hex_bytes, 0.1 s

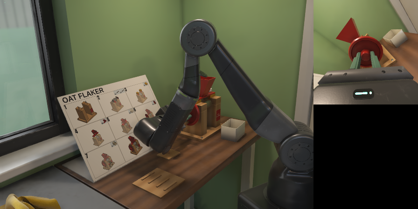R 96 376 1065, 66 1 75, 57 65 -51, 29. Base. Camera 503, -1 30 95, 100 5 0

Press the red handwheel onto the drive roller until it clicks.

7FB803832800800800FFF800800800
